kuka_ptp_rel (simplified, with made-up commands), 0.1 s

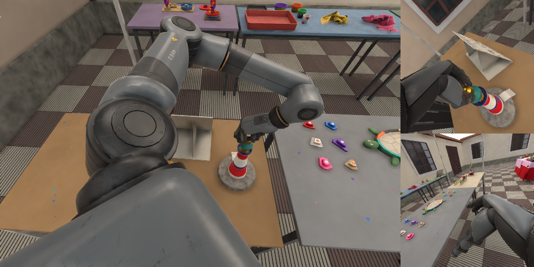R joints -39 39 36 130 -107 46 -141, 423 -349 373, 47 58 -67, 81 -58 6, 96, tips 17 -13 122, 29 106 123, 6 107 125, -18 107 121. L joints 68 68 -82 96 -93 107 -1, 437 283 267, 1 0 -100, 73 -69 1, 17, tips 18 -28 123, 25 -62 125, 6 -62 124, -13 -42 57. Torso joints 787. Base. Head 56 52. Camera 92 63 775, 34 51 -79, 83 -55 0

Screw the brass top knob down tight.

R: PTP_REL {A1 -0.02, A2 -0.04, A3 -0.05, A4 -0.05, A5 0.03, A6 -0.06, A7 -0.11}
L: PTP_REL {A1 2.05, A2 1.32, A3 -2.25, A4 4.74, A5 -5.28, A6 -2.03, A7 -7.88}
L: GRIP(2.1)
SET_base({forward 0.0, left 0.0, turn_left -0.04})
